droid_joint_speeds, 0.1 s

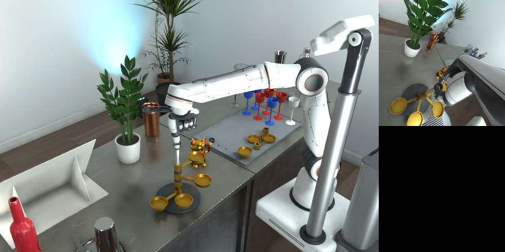R joints -56 10 94 -67 99 72, 458 357 293, -1 0 -100, 77 -64 -1, 14, tips 22 41 177, 22 88 178, 9 64 89, -14 61 79, -31 59 72. Torso joints 585. Base. Camera -532 1072 1115, 67 -52 -53, -61 -79 0

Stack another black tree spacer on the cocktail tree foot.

[0.00, 0.01, 0.05, 0.02, -0.06, 0.07, 1.00, -0.002, -0.010, 0.009, 0.000, 0.000, 0.000, 0.000, 0.000, 0.000, 0.000, 0.000, 0.000, 0.000, 0.000, 0.000, 0.000, 0.000, 0.000, 0.00]
